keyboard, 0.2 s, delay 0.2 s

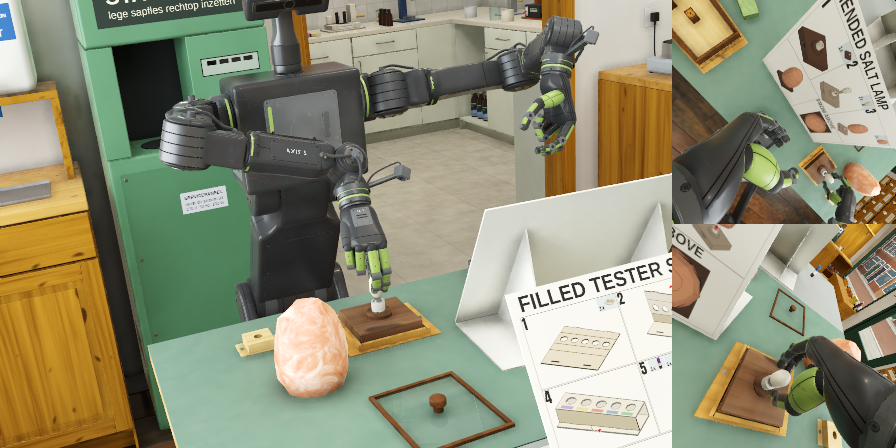R 14 578 1356, -1 100 1, 19 1 -98, 34, tips 15 22 124, 24 71 125, 6 71 125, -10 41 64, -22 40 57. L 342 380 1513, -75 45 -48, -54 -84 7, 40, tips 15 -19 124, 23 -74 125, 7 -74 125, -10 -40 66, -21 -39 60. Base. Camera 676, -3 32 95, 99 10 0

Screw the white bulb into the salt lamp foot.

R> f1 q19 ring 0 -1 1
